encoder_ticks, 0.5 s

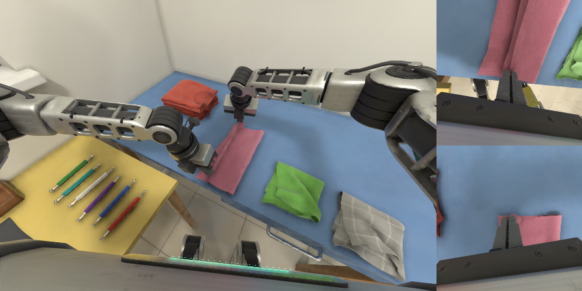R joints 86 10 -102 70 69 -72 76, 574 -44 829, 35 -10 -93, -17 -98 4, 2. L joints 78 43 -99 127 73 -61 68, 325 55 831, 3 -36 -93, -31 -89 34, 2. Torso joints 365. Base. Head 5 52. Camera 115 7 1231, 61 5 -79, 9 -100 0
3023,2167,883,2847,2831,1229,2910,2,2941,2541,927,3491,2878,1358,2820,2,365,0,0,2048,2104,2640

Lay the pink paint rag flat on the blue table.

3015,2157,880,2832,2818,1241,2912,1,2932,2556,923,3487,2887,1366,2800,0,366,0,0,2048,2104,2639
